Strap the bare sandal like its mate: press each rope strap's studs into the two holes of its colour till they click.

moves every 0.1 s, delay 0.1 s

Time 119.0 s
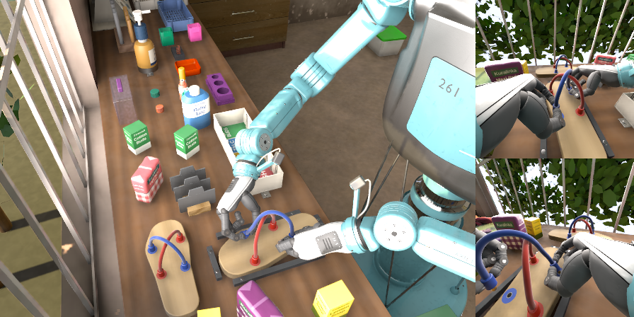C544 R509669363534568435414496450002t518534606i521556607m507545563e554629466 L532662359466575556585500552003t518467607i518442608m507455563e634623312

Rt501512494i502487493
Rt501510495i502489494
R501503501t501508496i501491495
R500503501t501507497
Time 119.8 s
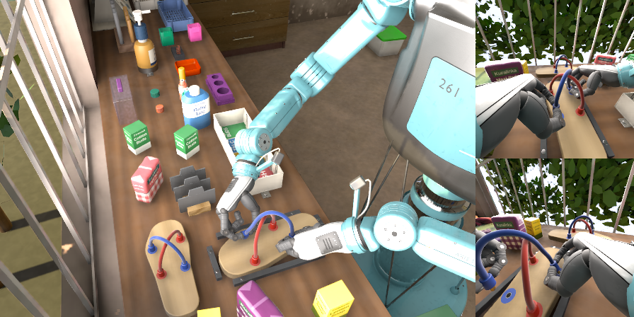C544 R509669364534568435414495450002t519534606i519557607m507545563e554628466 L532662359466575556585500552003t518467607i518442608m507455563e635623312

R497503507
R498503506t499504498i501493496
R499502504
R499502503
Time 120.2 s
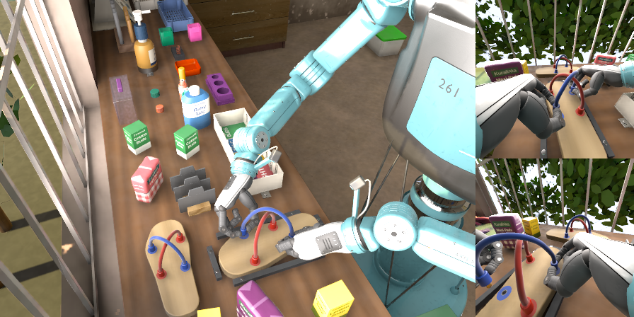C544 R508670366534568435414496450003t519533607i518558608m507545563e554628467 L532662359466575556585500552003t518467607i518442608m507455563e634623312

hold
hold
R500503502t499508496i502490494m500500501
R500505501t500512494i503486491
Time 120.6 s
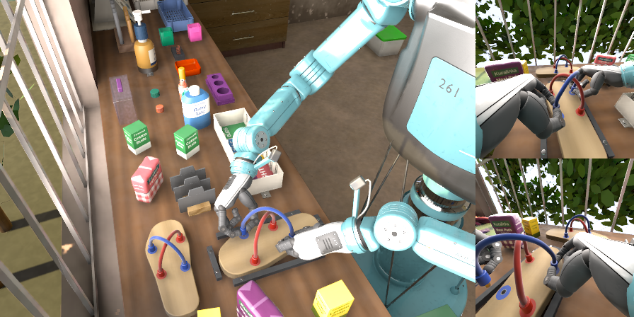C544 R507670366534568435414496450003t519533607i518558608m507545563e554628468 L532662359466575556585500552003t518467607i518442608m507455563e634623312

R500506501
R500507501
R500506501m500500499
R501507501
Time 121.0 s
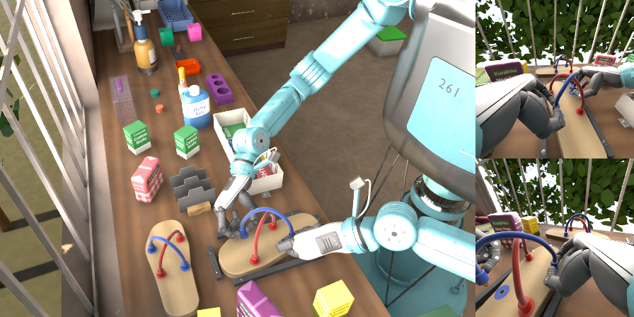C544 R507671366534568435414495450002t519533606i519557608m507545563e554628467 L532662359466575556585500552003t518467607i518442608m507455563e634623312

R501507501
R501507501
hold
L499500500
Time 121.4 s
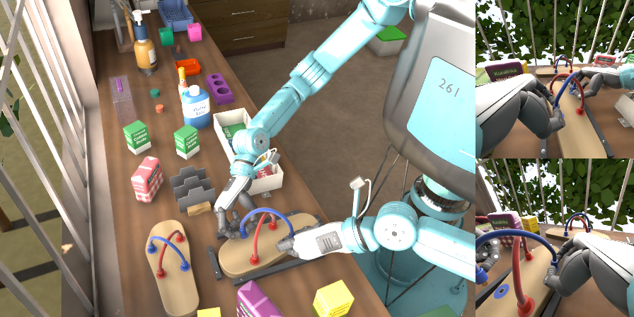C544 R507671366534568435414495450002t520534606i519557607m507545562e554628467 L532662359466575556585500552003t518467607i518442608m507455563e634623312

hold
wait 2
R501502501t499506498i501493497
R501498501500500500500t500499500i500499500
R500498501i500501500
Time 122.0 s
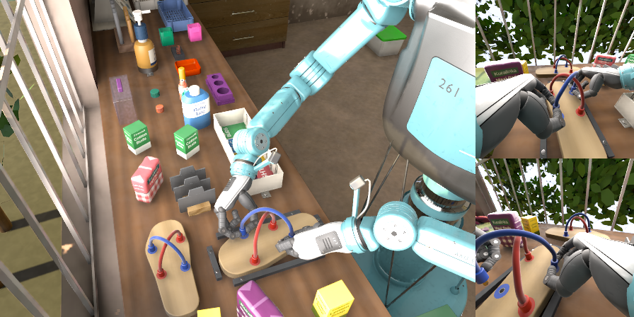C544 R507671366534568435414495450002t520534606i519557608m507545562e554628467 L532662359466575556585500552003t518467607i518442608m507455563e634623312

R500498500t500498500i500501499
R500495500t500498500i500502499
R500491500t500497501i500502499
R501489501t499495501i499506500m500499504
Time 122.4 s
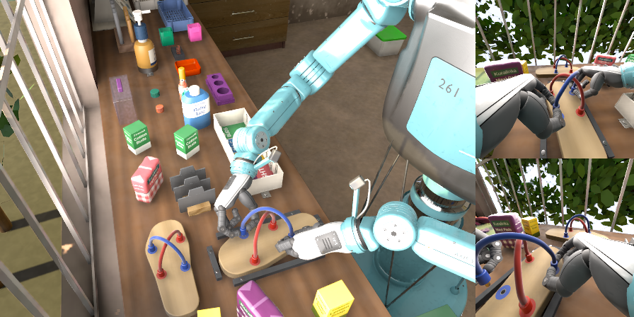C544 R507670366534568435414495450006t520531606i519559607m507545562e554628468 L531662359466575556585500552003t518467607i518442608m507455563e634623312

R501489501t498497500m500499506
R500493500t498500499m500500507
Rm500500506
Rm500500506
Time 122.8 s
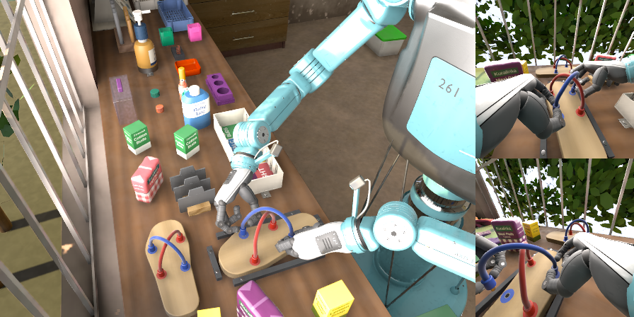C544 R508666366534568435414495450011t518528606i518565608m507544569e554627469 L531662359466575556585500552003t518467607i518442608m507455563e634623312

hold
R500499500t500502500i500497500
Rt500505500i500495500
R500499500
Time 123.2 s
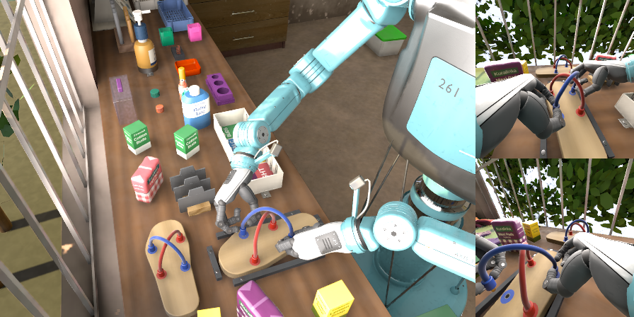C544 R508666366534568435414495450009t518530606i518564608m507544574e554627469 L531662359466575556585500552003t518467607i518442608m507455563e634623312

R500499500i501495500
Ri501495500
R500499500t500501500i501495500
Rt500502500i500495500
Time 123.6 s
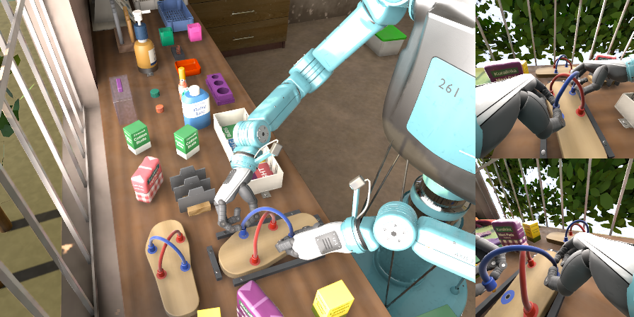C544 R508665366534568435414495450002t518534606i519557608m507544574e554627469 L531662359466575556585500552003t518467607i518442608m507455563e634623312

Rt500503500i500495500
R500501500t500504500i501495499
R500504500t500500499i500498499
R501507499t501507496i502492495m500500499
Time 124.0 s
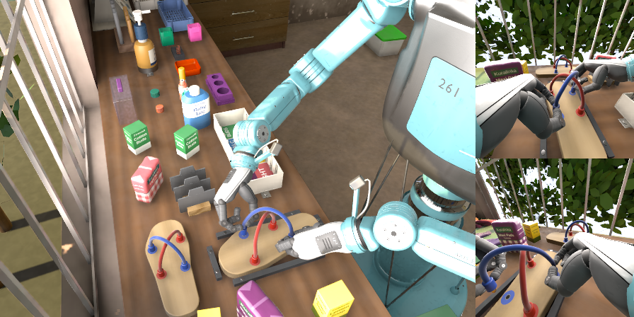C544 R507665366534568435414495450000t518535607i519555609m507544574e554627469 L532662359466575556585500552003t518467607i518442608m507455563e634623312

R501510499t502514492i503486491m500500497
R502513499t502519489i504482487
R502516500i503483489m500500497
R502518501m500500497
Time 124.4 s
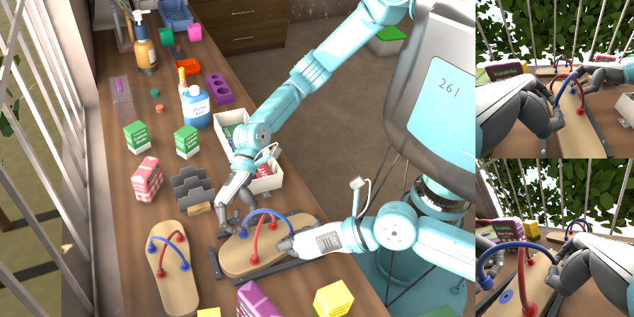C544 R507668366534568434413495450000t519536605i519554607m507544571e554628468 L532662359466575556585500552003t518467607i518442608m507455563e634623312

R502519502t501518491m500500497
R501521503m500500497
Rm500500497
R501520504502499499500m500500497
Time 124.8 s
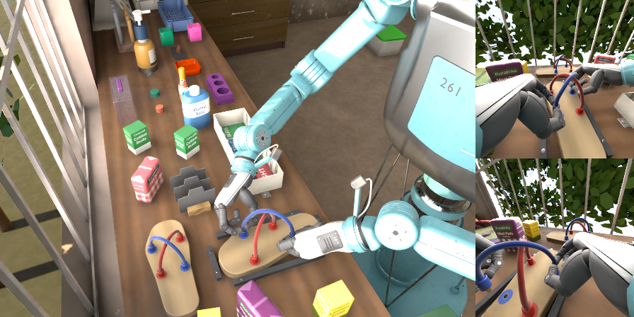C544 R507668365533567433413494450000t519536603i519553605m507544568e554628467 L532662359466575556585500552003t518467607i518442608m507455563e634623312

Ri503484491m500500497
R501519504m500500497
Rm500501498
R501518504
hold
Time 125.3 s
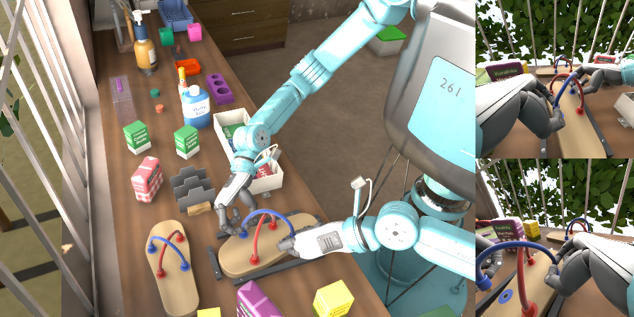C544 R507668365534567434414494450000t519536603i519553605m507545563e553628467 L532662359466575556585500552003t518467607i518442608m507455563e634623312

hold
R501508504501500499500t500515494i502486493
R501500504500500500500t499505499i500497498m500499504 L497502500501500501500
R501499504t498495502i498510501m499500506 L497503501
R501499504t499492501i498515501m499498508 L498503502501500502500
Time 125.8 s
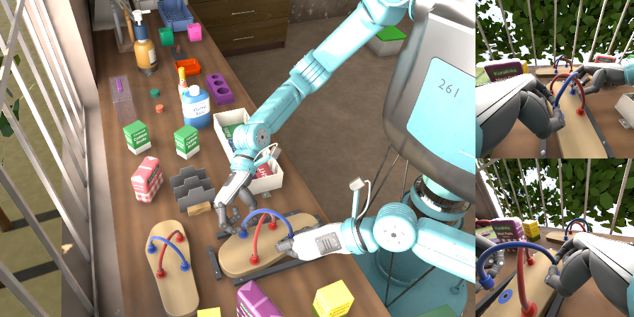C544 R507667366533567434413494450000t518536605i519555607m507544565e554628468 L531663359465574557585500552003t518467607i518442608m507455563e634623312

R499499505t499489502i498515501m500500503 L498504501501500502500
R497497505i499508501m500500502 L497505500502500502500
R496495508t500497501i500502500m500500504 L497504501502500502500
R495493511i500499500 L498504501502500502500
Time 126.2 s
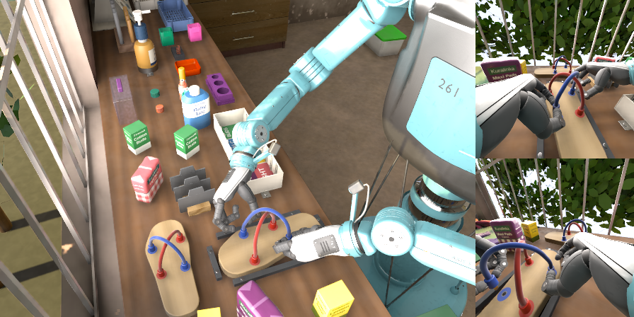C544 R507666368534567434414494450017t517525607i517570608m506544571e554627470 L530664360463572559585501552003t518467607i518442608m507455563e635624313

R495491512 L498504501501500502500
R495491510 L498504501501500503500
R497493507 L498503501501500502500
R498495505 L499502500501500501500
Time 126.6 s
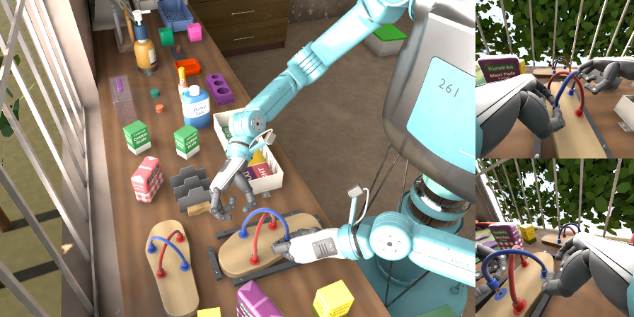C544 R504663373533567434414494450016t518525607i517569608m506543574e553625474 L529665360461570560585503552003t518467607i518442608m507455563e635626315

R499497503 L499501500
hold
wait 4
L501500501
hold
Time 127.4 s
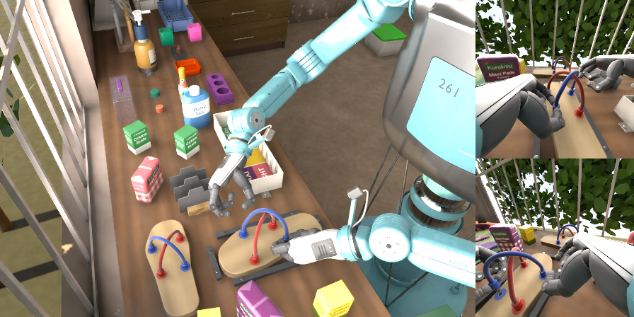C544 R504661374534567434414494450016t518525607i517569608m506543574e552624476 L529666360461569560585503552003t518467607i518442608m507455563e635626315

hold
hold
L500501501499501500500
L500502502498501500500
L500504502
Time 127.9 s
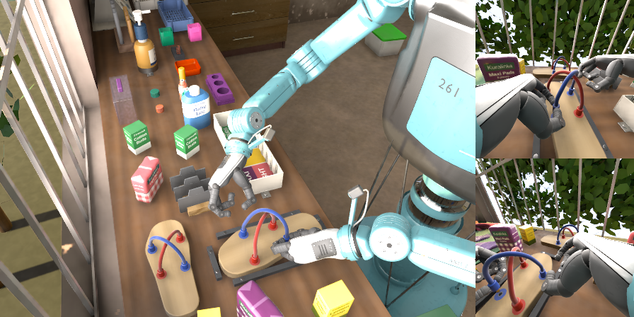C544 R504661374534567434414494450016t518525607i517569608m506543574e552624476 L529666361461570560586504552003t518467607i518442608m507455563e636626315

L500506501
L500507500
L500507500
L501505500
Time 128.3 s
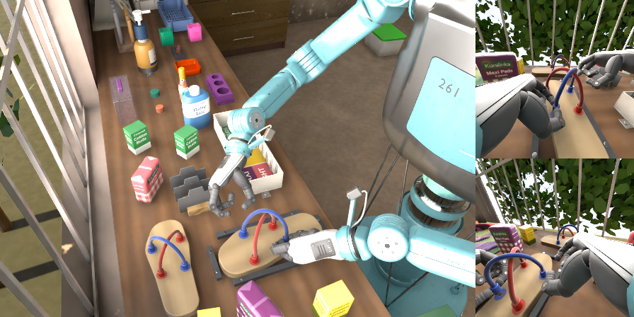C544 R504661374534567434414494450016t518525607i517569608m506543574e552624476 L529668361461570559586504551003t518467607i518442608m507455563e635627316

hold
hold
L500505500
L500508500
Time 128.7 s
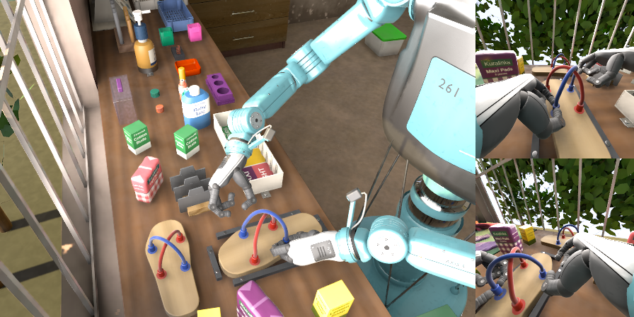C544 R504662374534567434414494450016t518525607i517569608m506543574e552624476 L529669361461570559586505551003t518467607i518442608m507455563e636627317

L501511500
L501512501
L500510501
L499509502
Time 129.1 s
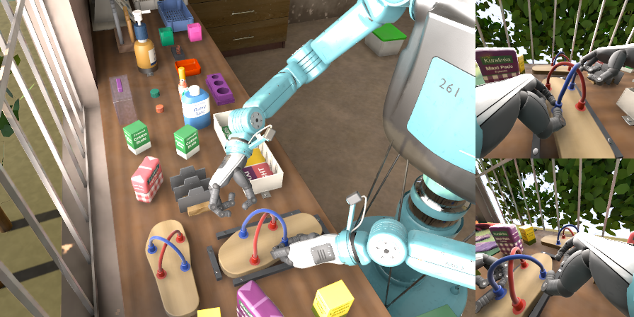C544 R504661374534567434414494450016t518525607i517569608m506543574e552624476 L529671361461570559586505551002t519466606i518443608m507455563e636627318

L499507503
L499507503
L499509503
hold
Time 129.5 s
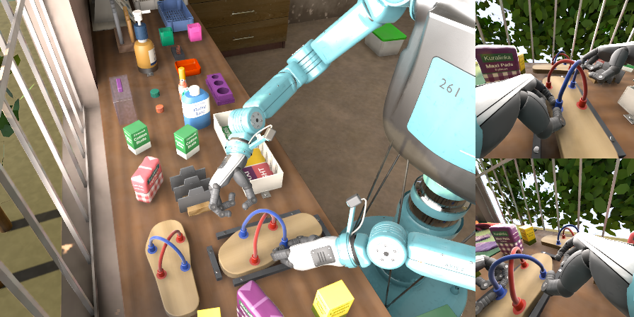C544 R504661374534567434414494450016t518525607i517569608m506543574e552624476 L529672360460570560586505551002t519466606i518443608m507455563e636627318

L499510503
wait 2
L499503503t500490496i502510495
L499497503t500500501i500501500
L499496504t500501500i500499500
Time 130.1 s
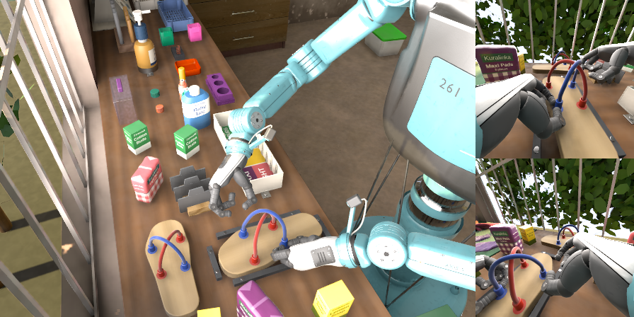C544 R504661374534567434414494450016t518525607i517569608m506543574e552624476 L529672360461570559586505551002t519466606i518443608m507455563e636627318

L499495504500500500500t501502500i500498500
L499493502t501503500i500497500
L498491503t500503500i499497500
L498489503t499504500i499494499m500501504
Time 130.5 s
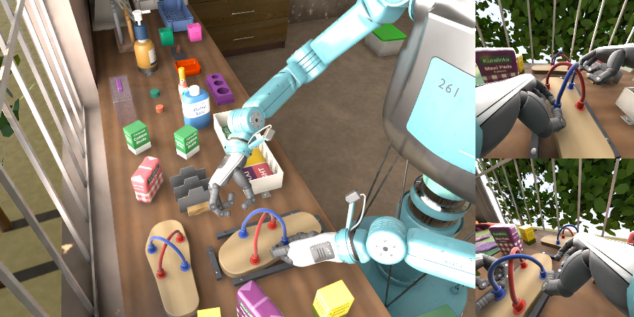C544 R504661374534567434414494450016t518525607i517569608m506543574e552624476 L529670361461571559586504551005t519468606i518441608m507455563e636627318

L499488503t499502500m500502507
L499492502t499501500m500502507
Li500499500m499500506
Lm499499505
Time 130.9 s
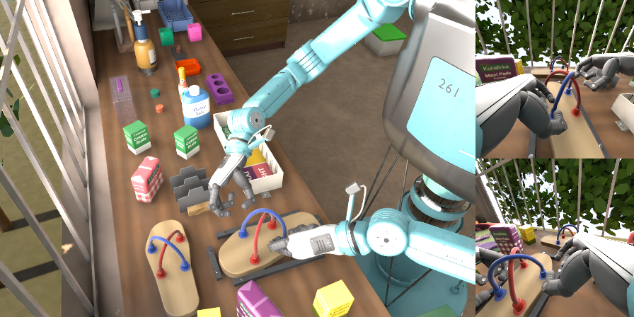C544 R504661374534567434414494450016t518525607i517569608m506543574e552624476 L529666363461571559586504551010t518471606i518435607m507457569e635627317

hold
Lt500497500i500502500
L501501499t500495500i501505500
hold
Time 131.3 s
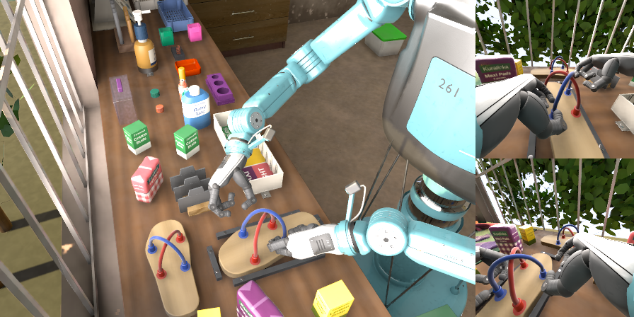C544 R504661374534567434414494450016t518525607i517569608m506543574e552624476 L528666363461571559586504551010t518471606i518435607m506456574e635627317

Li501505500
Li500505500
Lt500499500i500505500
Lt500498500i500505500
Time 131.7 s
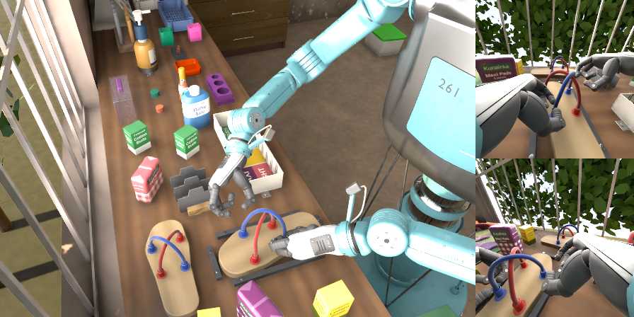C544 R504661374534567434414494450016t518525607i517569608m506543574e552624476 L529666362461571559586504551002t518466606i519441608m506456574e635627317

Lt500497500i501505500
L500501500t500497500i501505500
L500503500t500496500i500503500
L500506500t500497498i500504498
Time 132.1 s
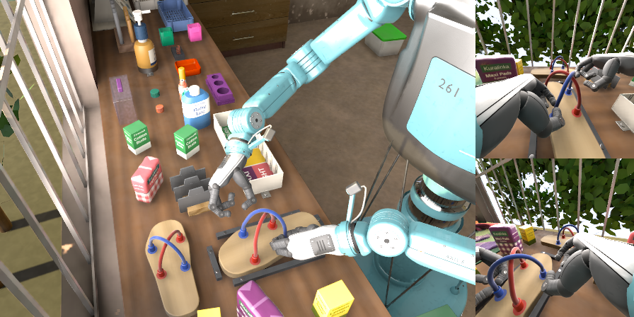C544 R504661374534567434414494450016t518525607i517569608m506543574e552624476 L529666362461571559586504551000t518465607i519445609m506456574e635627317

L501509500t501490494i502511493m500500498
L501512500t502483489i504517488m500500497
L501516499t502482489i504518488m500500497
L502519498i504517489m500500497
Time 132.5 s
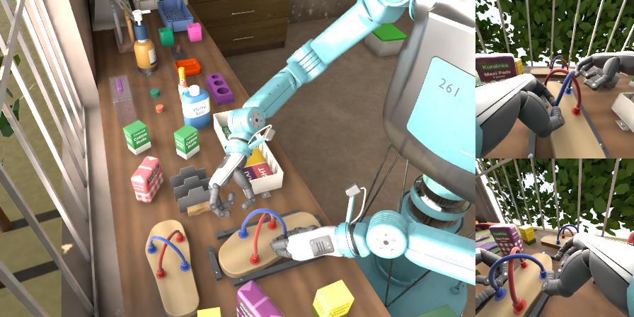C544 R504661374534567434414494450016t518525607i517569608m506543574e552624476 L528667363461570560586505551000t519463605i519446607m506456572e635627318

L502518498m500500497
L502520498m500500497
L503521497t501483492i503516491m500500497
Lm500500497
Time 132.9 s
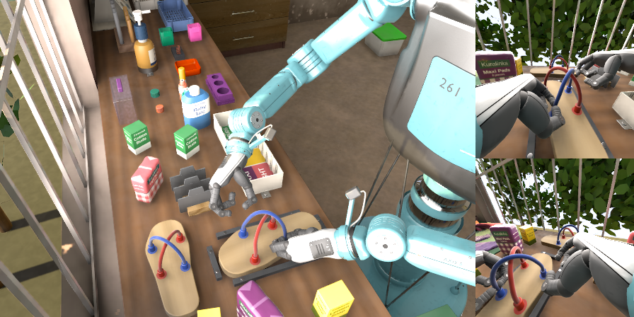C544 R505661374534567434414494450016t518525607i517569608m506543574e552624476 L528668363460569560586506551000t519464603i519447605m506456568e635628319

Lm500500497
Lm500500497
hold
Lm500499498
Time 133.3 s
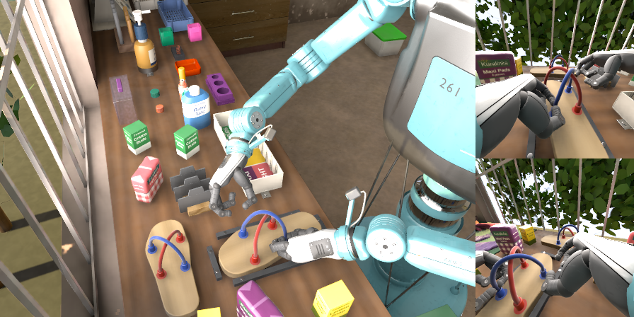C544 R505661374534567434414494450016t518525607i517569608m506543574e552624476 L528668362460569560586506551000t519464603i520447605m506456564e635628319

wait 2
L503511497500500499500t500486495i502513494m500500501
L503503497500500500500t498499503i499498501m500501505
L503502497t497515505i497481503m500501509
L503502497t498522504i497478503m500501509
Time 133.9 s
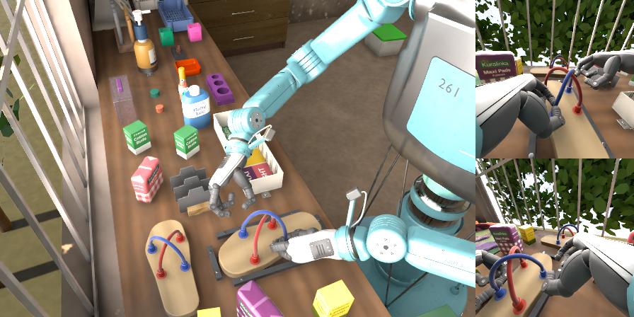C544 R504662374534567434414494450016t518525607i517569608m506543574e552624476 L529668362460569560586505551000t519464604i519446606m506456564e636628318

L504501495t496521503i497478502
L505496493t498512500i498489500m500500503
L508491489t499504500
L510486485
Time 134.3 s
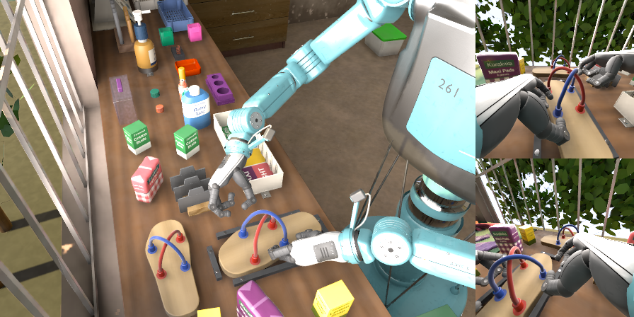C544 R504661374534567434414494450016t518525607i517569608m506543574e552624476 L530667360460569560586505551031t516485608i516421609m506457573e638627316

L511478481t500499500
L513472479
L513469480e512482473
L512471482
